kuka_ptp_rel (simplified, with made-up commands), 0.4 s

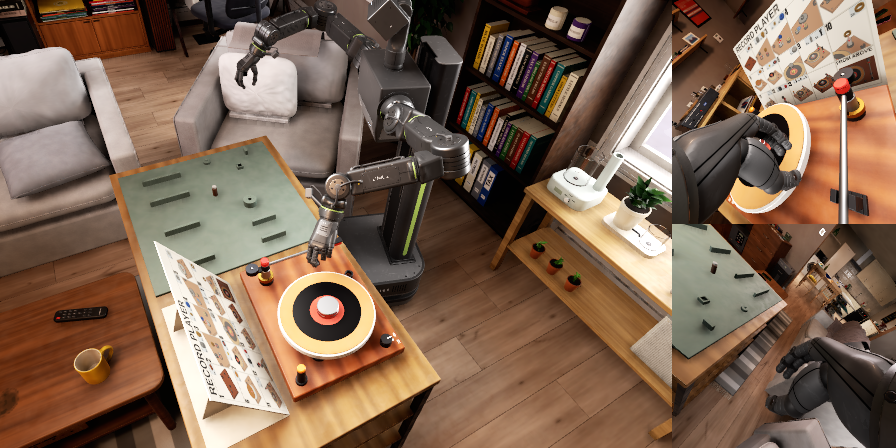R joints 116 70 -111 111 85 -56 23, 523 -283 181, 0 -1 -100, 94 34 0, 31, tips 13 18 105, 20 61 105, 6 61 106, -8 34 56, -18 32 50. L joints 25 111 -37 109 66 -62 79, 401 578 151, 0 1 -100, -53 -84 -1, 28, tips 13 -20 104, 20 -60 105, 5 -60 105, -8 -34 55, -18 -33 50. Torso joints 644. Base. Camera 556 1308 1067, -18 -66 -73, -98 20 6

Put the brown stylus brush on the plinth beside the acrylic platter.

R: GRIP(30.7)
L: PTP_REL {A1 -3.29, A2 -18.77, A3 15.48, A4 2.99, A5 -9.27, A6 -13.94, A7 -8.69}
L: GRIP(27.9)
